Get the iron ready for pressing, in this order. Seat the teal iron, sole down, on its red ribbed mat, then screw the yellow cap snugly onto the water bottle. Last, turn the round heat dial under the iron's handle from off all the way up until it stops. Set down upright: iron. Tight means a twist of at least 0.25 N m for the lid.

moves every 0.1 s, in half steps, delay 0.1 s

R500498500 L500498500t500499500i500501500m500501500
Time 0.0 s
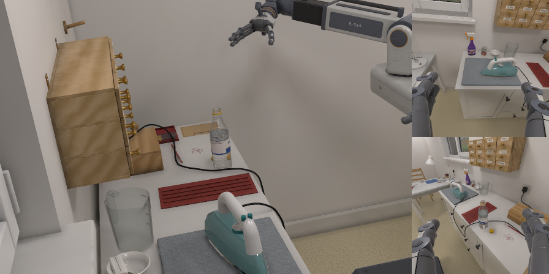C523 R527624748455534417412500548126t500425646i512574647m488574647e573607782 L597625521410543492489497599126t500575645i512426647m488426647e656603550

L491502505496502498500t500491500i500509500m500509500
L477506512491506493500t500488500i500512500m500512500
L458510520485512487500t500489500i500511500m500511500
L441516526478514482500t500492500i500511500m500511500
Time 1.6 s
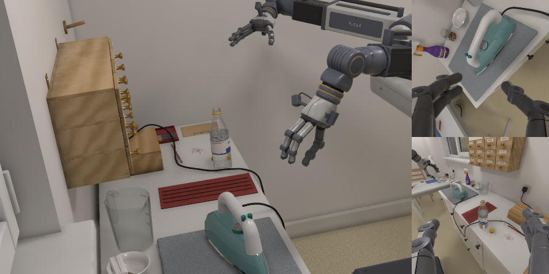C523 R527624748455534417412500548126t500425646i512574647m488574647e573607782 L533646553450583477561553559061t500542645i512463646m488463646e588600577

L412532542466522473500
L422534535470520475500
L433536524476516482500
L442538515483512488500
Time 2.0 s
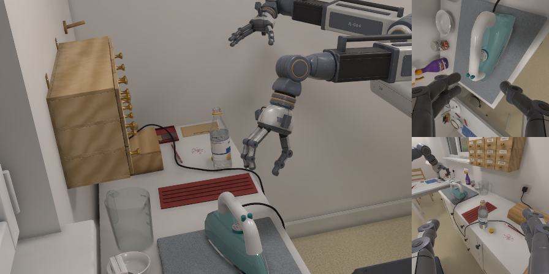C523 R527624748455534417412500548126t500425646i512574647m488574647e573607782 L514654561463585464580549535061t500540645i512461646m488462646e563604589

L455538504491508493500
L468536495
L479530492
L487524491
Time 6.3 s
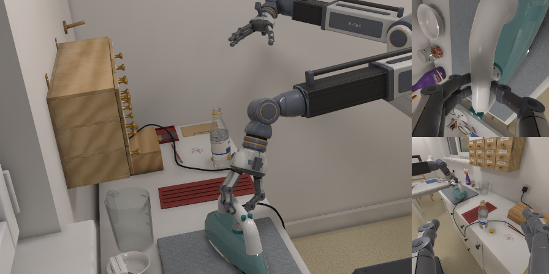C523 R527624748455534417412500548126t500425646i512574647m488574647e573607782 L499677554465585461584547528023t500522645i512482646m488482646e544623585

L498428540498526500500
L491444569500540502500
L487472591502550502500
L482488601500556500500
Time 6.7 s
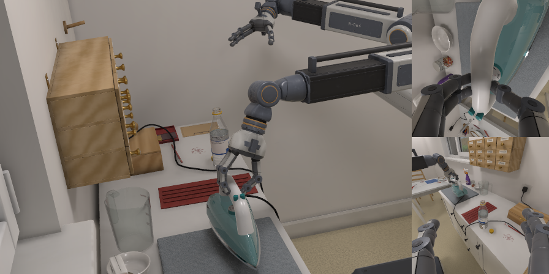C523 R527624748455534417412500548126t500425646i512574647m488574647e574606782 L497666562458585467587547512023t500522645i512482646m488482646e546615589

L482490605500558500500
L482490603500558500500
L482492601502558500500
L482492601502558500500
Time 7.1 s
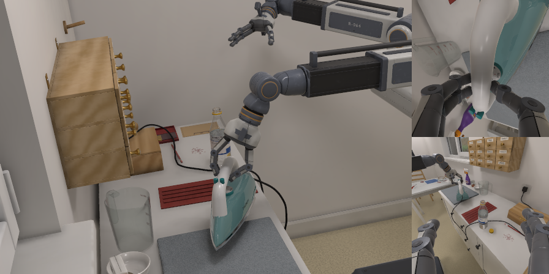C523 R527624748455534417412500548126t500425646i512574647m488574647e573606782 L492666585449585487584547474023t500522645i512482646m488482646e548614598

L482492603502558502500
L482490603500558502500
L480490603500558500500
L480490601502558500500
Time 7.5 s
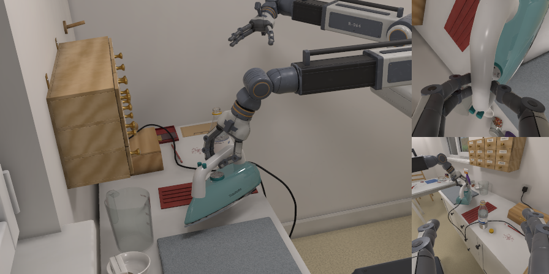C523 R527624748455534417412500548126t500425646i512574647m488574647e574606782 L487666608448585510565547441023t500522645i512482646m488482646e544615606

L480492601502558500500
L480492599500556500500
L481490591500552500500
L484494579502546500500
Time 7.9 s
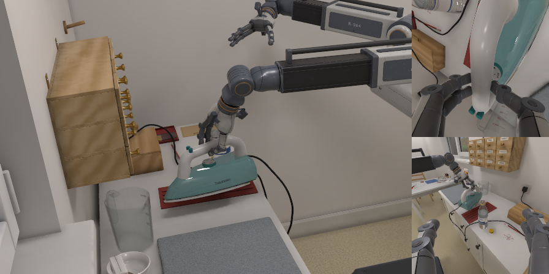C523 R527624748455534417412500548126t500425646i512574647m488574647e574606782 L482667631458585531535547419023t500522645i512482646m488482646e533615614

L488502567502538500500
L493514550500522500500
L497524532
L500524516
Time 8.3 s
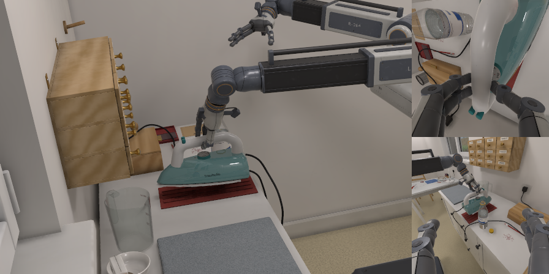C523 R527624748455534417412500548126t500425646i512574647m488574647e574606782 L479670646468585542511547412023t500522645i512482646m488482646e523617622

L502516504
L504504498
hold
hold
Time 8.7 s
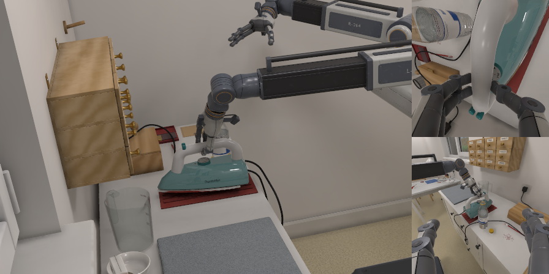C523 R527624748455534417412500548126t500425646i512574647m488574647e574606782 L478676649469585542511547412023t500522645i512482646m488482646e523622624

L504490498
hold
hold
hold
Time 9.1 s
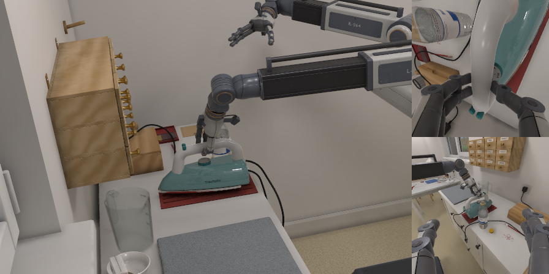C523 R527624748455534417412500548126t500425646i512574647m488574647e574607782 L478676649468585542512547412023t500522645i512482646m488482646e523622624

hold
hold
hold
hold
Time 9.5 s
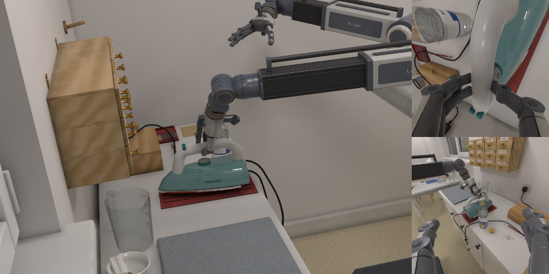C523 R527624748455534417412500548126t500425646i512574647m488574647e574607782 L478676649468585542512547412023t500522645i512482646m488482646e523622624

hold
hold
hold
hold
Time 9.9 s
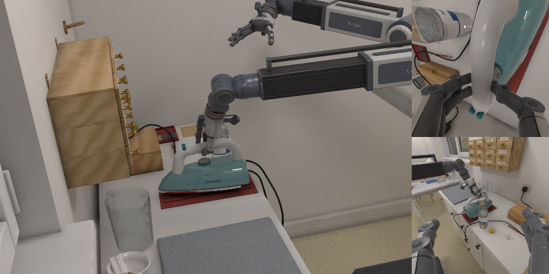C523 R527624748455534417412500548126t500425646i512574647m488574647e574607782 L478676649468585542512547412023t500522645i512482646m488482646e523622624

hold
hold
hold
hold
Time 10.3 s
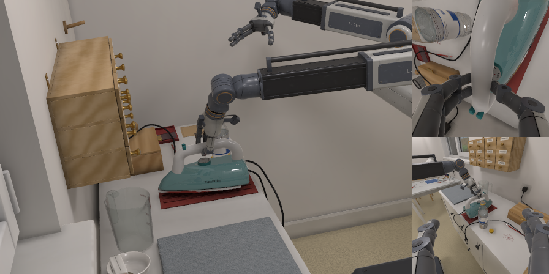C523 R527624748455534417412500548126t500425646i512574647m488574647e574607782 L478676649468585542512547412023t500522645i512482646m488482646e523622624

hold
hold
L504492498
L504494498
L504498498
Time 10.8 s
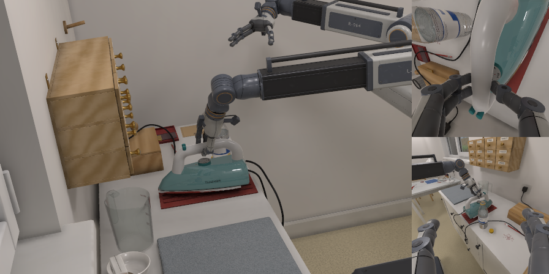C523 R527624748455534417412500548126t500425646i512574647m488574647e574607782 L478676649468585542512547412023t500522645i512482646m488482646e523623624

L504498498
L506498499
L504498498
L504498498
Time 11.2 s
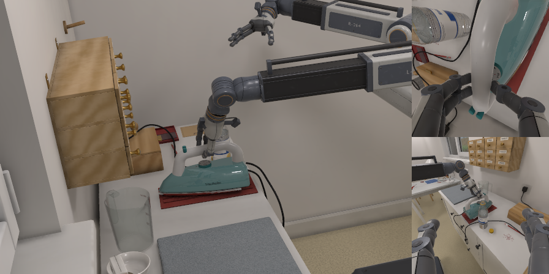C523 R527624748455534417412500548126t500425646i512574647m488574647e574607782 L478678649468585542512547412023t500522645i512482646m488482646e523624624

L504498498
L504498498
L504500498
L504502496
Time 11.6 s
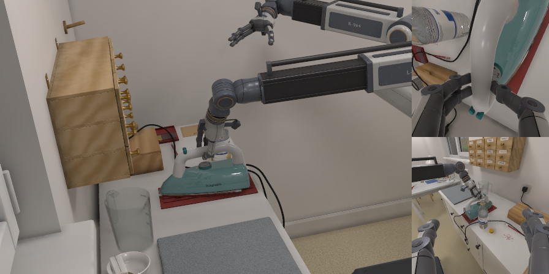C523 R527624749455534417412500548126t500425646i512574647m488574647e574606782 L478680649468585542511547413023t500522645i512482646m488482646e523626624

L504490496
hold
hold
hold
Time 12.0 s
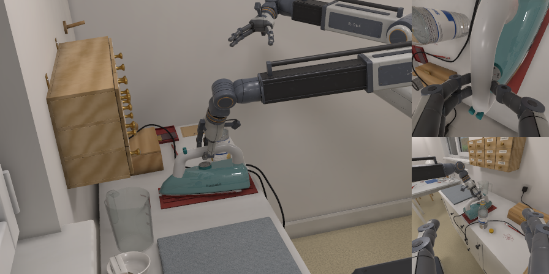C523 R527624748455534417412500548126t500425646i512574647m488574647e573607782 L478679649468585542512547412023t500522645i512482646m488482646e523625624

hold
hold
L502494498
L502496498
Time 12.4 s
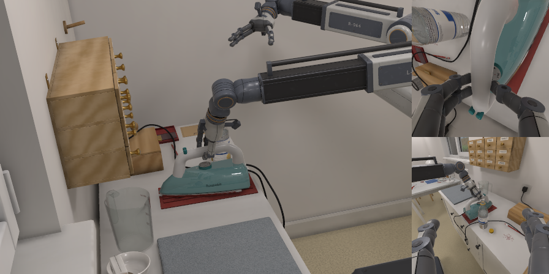C523 R527624749455534417412500548126t500425646i512574647m488574647e573607782 L479679649468585542512547412023t500522645i512482646m488482646e523625624

hold
L504496496
hold
hold
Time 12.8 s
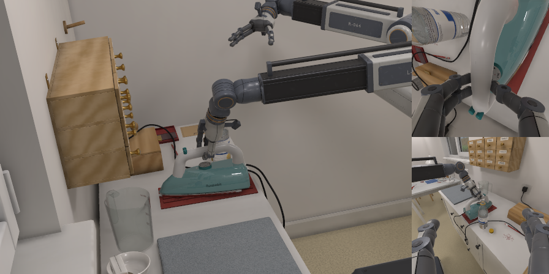C523 R527624749455534417412500548126t500425646i512574647m488574647e573607782 L479680649468585542511547412022t500522645i512482646m488482646e523626624

L504490498
hold
hold
hold
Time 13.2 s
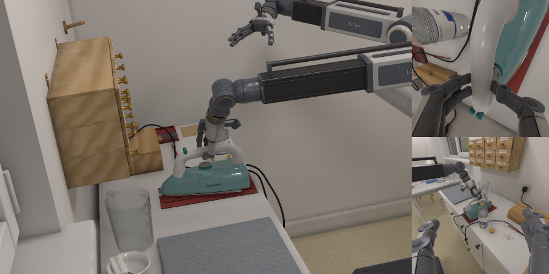C523 R527624748455534417412500548126t500425646i512574647m488574647e573607782 L479680649468585541512547412023t500522645i512482646m488482646e523626624

hold
hold
hold
hold
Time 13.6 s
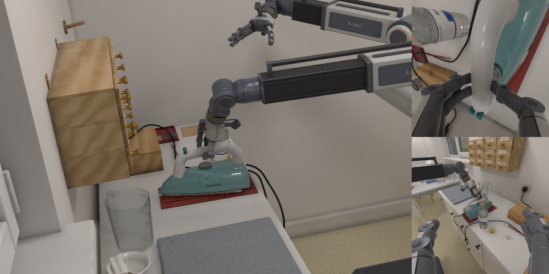C523 R527624748455534417412500548126t500425646i512574647m488574647e573607782 L479679649468585541512547412023t500522645i512482646m488482646e523625624

R499500494508496505500t500505500i500495500m500495500 L502496498t500475489i500518493m500518493
R491506489515490511500t500512500i500488500m500488500 Lt500492498i500505499m500505499
R485510487522486518500t500511500i500489500m500489500 L502498498t500501500i500499500m500499500
R479514484526482521500t500509499i500490499m500490499 L502502498500502500500t500502500i500498500m500498500
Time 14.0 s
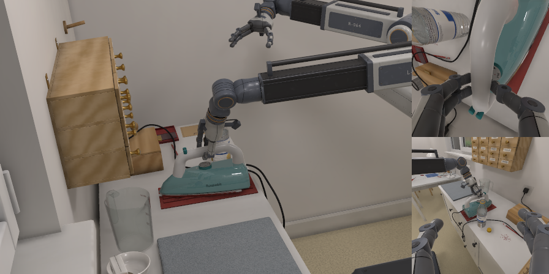C523 R525626747457537418410491543114t500434646i512565647m488565647e572606781 L479679649468585542511547412024t500523645i512481647m488481647e523626624

R476516478532476525500t500507499i500490499m500490499 Lt500503500i500497500m500497500
R472520475537470530500t500506500i500489500m500489500 L502498496t500504500i500496500m500496500
R470522473539468530500t500506500i500488500m500488500 L509482491t500513500i500486500m500485500
R470520473539466530500t500507500i500487500m500487500 L516464483t500520500i500479500m500479500
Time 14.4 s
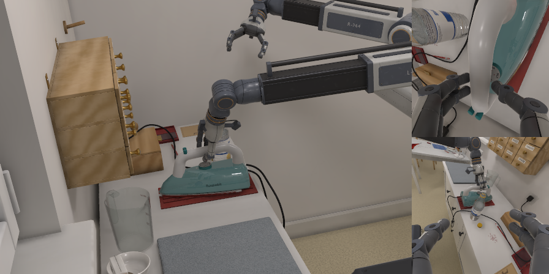C523 R520631743464550421408465519092t500443646i512552647m488552647e563604777 L479679649469585542511547412033t500527645i512477647m488476647e523626624

R470520475537462530500t500508500i500488500m500488500 L520452476t500524500i500475500m500475500
R470520475535462530500t500508500i500488500m500488500 L521444472t500516500
R470520475533460529500t500509500i500495500m500495500 L520446476502500500500
R472518475533458529500t500509500i500495500m500495500 L520450478
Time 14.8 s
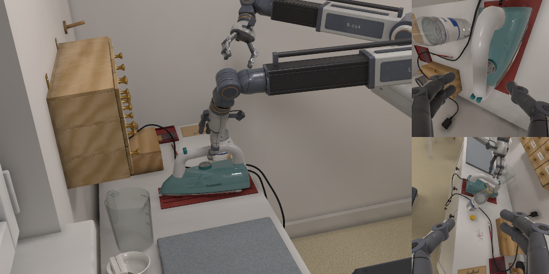C523 R513636737473564428419445481068t500452646i512537647m488537647e552601770 L482669644468585542511547412082t500551646i512452647m488451647e526618620

R472518475532456527500t500509500i500496500m500496500 L516462481
R474518475532456525500i500499500m500499500 L511472487
R474520475530454525500t500508499i500492499m500492499 L507484493
R472520475528454525500t500503500i500499500m500499500
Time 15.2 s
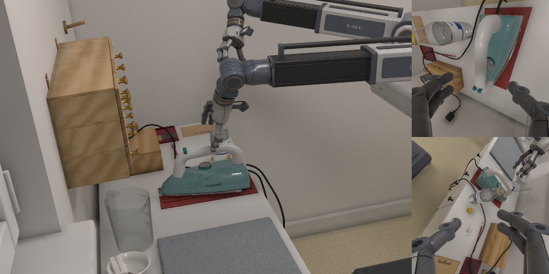C523 R506641732482576437444440443055t500462646i512534647m488534647e541599762 L485662640468585542511548413085t500552646i512450647m488449647e529612616

R472520477528452525500t500508499i500494499m500494499
R474518477528450523500t500501500i500502500m500502500
R476518476526450521500
R476520476524450520500
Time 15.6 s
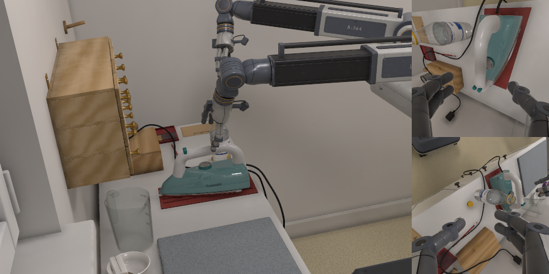C523 R500647728490585448481447417046t500467645i512531646m488531646e531599752 L485662640469585542511548413085t500552646i512450647m488449647e530611616

R478520478522448520500
R478522478522448518500
R478522480523448516500
R480524480523446516500
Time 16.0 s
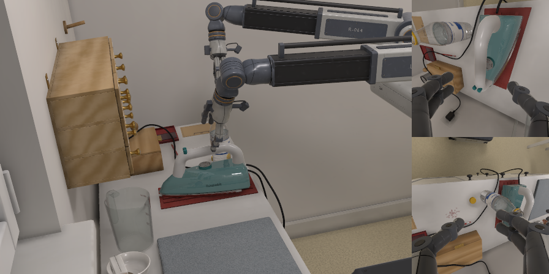C523 R495652723496592461522462410049t500466645i512533646m488533646e523600742 L485662640469585542511548413085t500552646i512450647m488449647e530611616

R482524478521446514500
R484526478521446514500
R484526480521444512500
R484526482519444512500
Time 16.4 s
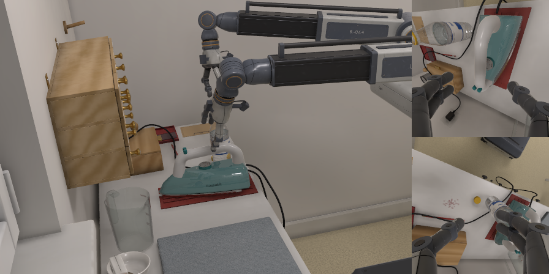C523 R490659719499597475561480423049t500466645i512533646m488533646e516602732 L485662640469585542511548413085t500552646i512450647m488449647e530611616

R486526483519444510500
R488528483519444508500
R488530483519442508500
R488532483518444506500
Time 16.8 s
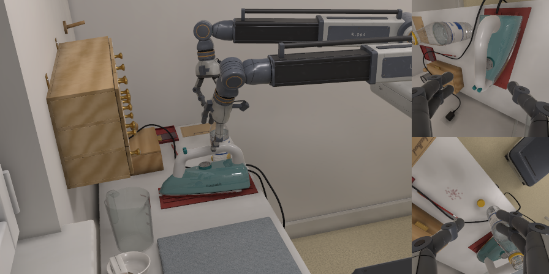C523 R487665716501599489589494454049t500466645i512533646m488533646e512606721 L485662640469585542511548413085t500552646i512450647m488449647e530611616

R488540481516452504500
R486552479512464503500
R486568477508480503500
R488580477
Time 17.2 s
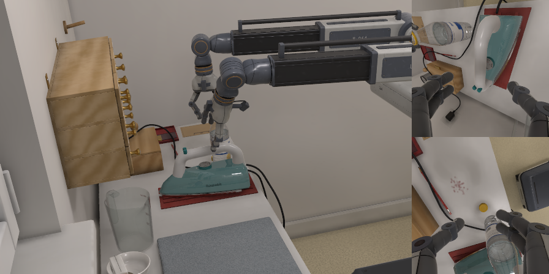C523 R483676711501600499599499485049t500466645i512533646m488533646e509614712 L485662640468585542511548413085t500552646i512450647m488449647e530611616

R494578479
R497570486
R501558488
R503548490
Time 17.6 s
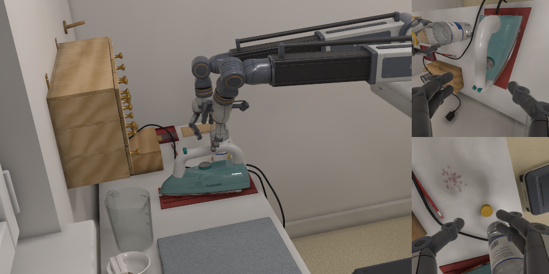C523 R482693708500600500599500486049t500466645i512533646m488533646e507629708 L485662640469585542511548413085t500552646i512450647m488449647e530611616

R503536492
R501524494
R500512496
hold
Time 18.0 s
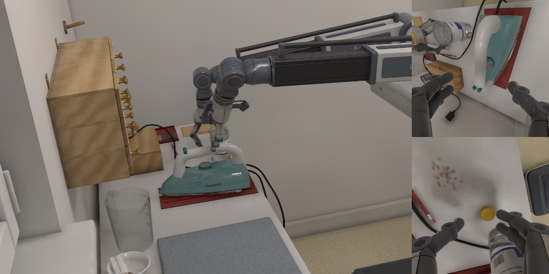C523 R482701706500600500599500486049t500466645i512533646m488533646e507636706 L485662640469585542511548413085t500552646i512450647m488449647e530611616

hold
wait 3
R504494500
hold
hold
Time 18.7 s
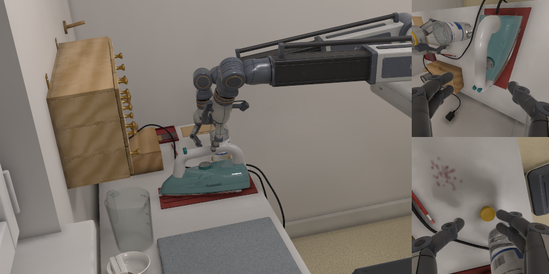C523 R482701706500600500599500486049t500466645i512533646m488533646e507637706 L485662640469585542511548413085t500552646i512450647m488449647e530611616

hold
R502500500t500502500i500499500m500499500
R504502498t500509498i500494499m500494499
R506506497t500503500i500498500m500498500
R508506497t500499501i500500501m500500501
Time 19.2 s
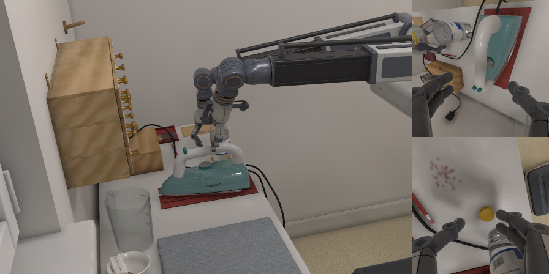C523 R482701706500600500599500486045t500469645i512531646m488531646e507637706 L485662640469585542511548413085t500552646i512450647m488449647e530611616

R508506497i500502501m500502501
R506506497
R506508499
R506508499t500499500
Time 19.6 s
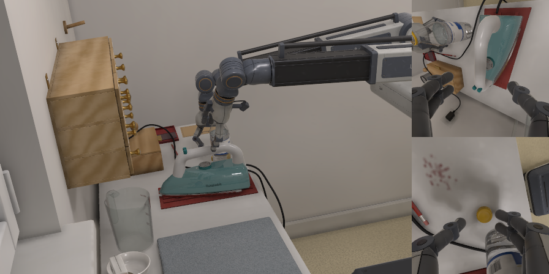C523 R483703705500600500599500486046t500468646i512531647m488531647e509639705 L485662640469585542511548413085t500552646i512450647m488449647e530611616

R506508499
R506508499
R504508498
R504508498
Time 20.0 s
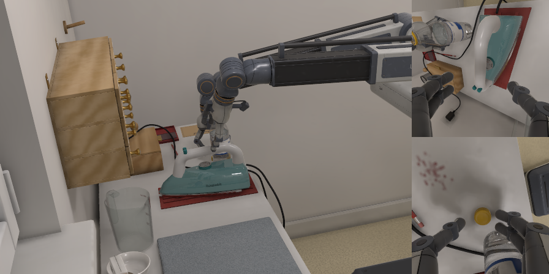C523 R484706705500600500599500486046t500467646i512531647m488531647e510641705 L485662640469585542511548413085t500552646i512450647m488449647e530611616

R502508498
R502506500
R502508500
R502508500
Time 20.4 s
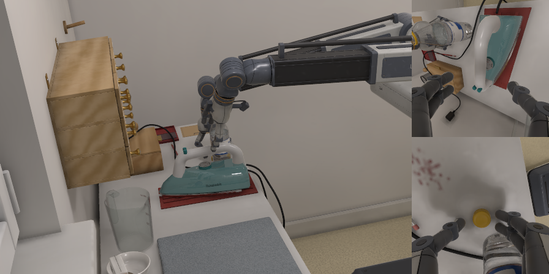C523 R485708705500600500599500486046t500467646i512531647m488531647e510643705 L485662640469585542511548413085t500552646i512450647m488449647e530611616

R502508500
R502508500
R502496500
hold
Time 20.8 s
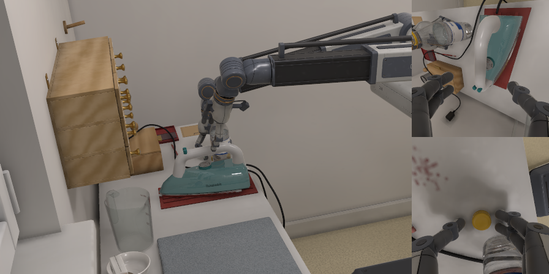C523 R485710705500600500599500486046t500467646i512531646m488531646e510644705 L485662640468585542511548413085t500552646i512450647m488449647e530611616

hold
hold
hold
hold
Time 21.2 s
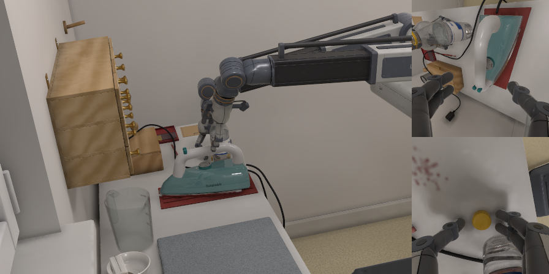C523 R485710705500600500599500486047t500467646i512531647m488531647e510644705 L485662640469585542511548413085t500552646i512450647m488449647e530611616

Rt500503500i500497500m500497500
Rt500508498i500494499m500494499
Rt500503500i500497500m500497500
Rt500509498i500493499m500493499
Rt500502501i500497501m500497501
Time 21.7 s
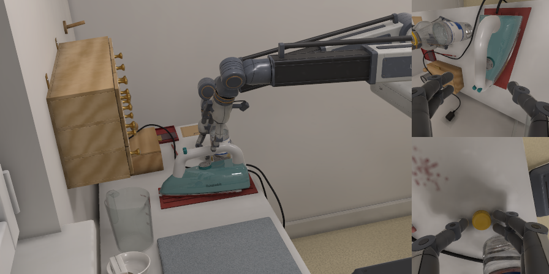C523 R485710705500600500599500486037t500472645i512527646m488527646e510644705 L485662640469585542511548413085t500552646i512450647m488449647e530611616

Rt500503501i500496501m500496501
Rt500503501i500496500m500496500
Rt500504500i500494500m500494500
Rt500505500i500494500m500494500
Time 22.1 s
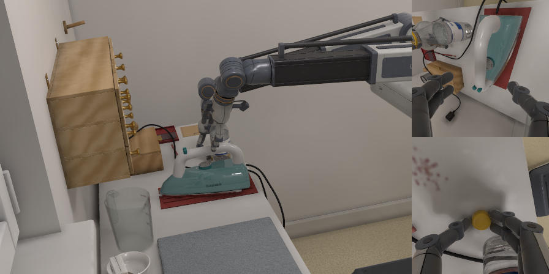C523 R485710705500600500599500486027t500477645i512522647m488522647e510644705 L485662640469585542511548413085t500552646i512450647m488449647e530611616

Rt500500499i500500499m500495500
Rt500506498i500495498m500496498
Rt500518493i500487495m500488495
Rt500527488i500480493m500482492
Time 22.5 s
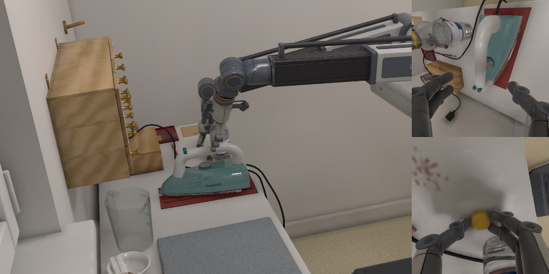C523 R485710705500600500599500486024t500478645i512520646m488519647e510644705 L485662640469585542511548413085t500552646i512450647m488449647e530611616

Rt500525489
Ri500480493m500482493
hold
hold
R500484504 L507494509498502504500
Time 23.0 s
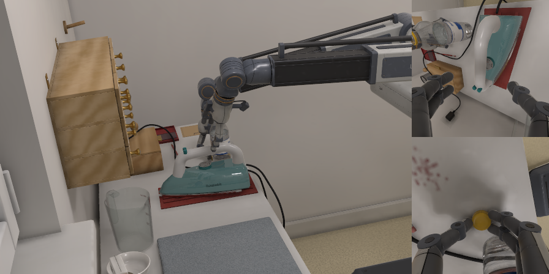C523 R485710705500600500599500486022t500480645i512520646m488518646e510644705 L485662640469585542511548413085t500552646i512450647m488449647e530611616

R499466508 L514490517495502510500
R499448512 L520486524493504513500
R497434512 L525484531492506515500
R497418508 L529484537490506517500
